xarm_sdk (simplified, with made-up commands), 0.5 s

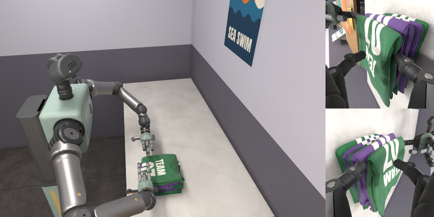R 387 -182 930, 0 87 -50, 0 50 87, 48, tips 0 -33 145, 23 102 130, 0 32 147, -23 100 132. L 427 12 929, 0 -87 -50, 1 50 -87, 48, tips 0 34 145, 23 -103 129, 0 -32 147, -23 -98 133. Base. Camera 365 -1031 1939, 12 83 -54, 99 -15 -1
right.set_servo_cartesian([387.2, -181.5, 929.7, 120.0, 0.2, 179.8])
right.set_gripper_position(322)
right.move_thumb(0.0, -33.4, 145.0)
right.move_index(23.0, 101.6, 130.1)
right.move_middle(0.0, 32.1, 146.7)
right.move_ring(-23.0, 100.0, 131.5)
left.set_servo_cartesian([426.8, 11.7, 929.1, -119.7, 0.7, 179.8])
left.set_gripper_position(321)
left.move_thumb(0.0, 33.5, 144.7)
left.move_index(23.0, -103.1, 128.8)
left.move_middle(0.0, -31.7, 146.5)
left.move_ring(-23.0, -98.5, 132.8)
base.move(0.0, 0.0, 0.0)

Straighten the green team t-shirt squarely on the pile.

right.set_servo_cartesian([383.7, -200.1, 929.3, 120.2, 0.2, 179.8])
right.set_gripper_position(323)
right.move_thumb(0.0, -33.5, 145.3)
right.move_index(23.0, 103.5, 128.8)
right.move_middle(0.0, 32.0, 146.8)
right.move_ring(-23.0, 102.6, 128.8)
left.set_servo_cartesian([427.1, 30.2, 927.7, -119.7, 0.7, 179.8])
left.set_gripper_position(318)
left.move_thumb(0.0, 34.1, 144.7)
left.move_index(23.0, -102.1, 129.6)
left.move_middle(0.0, -31.5, 146.5)
left.move_ring(-23.0, -102.7, 128.8)
base.move(-0.2, -0.2, 0.0)
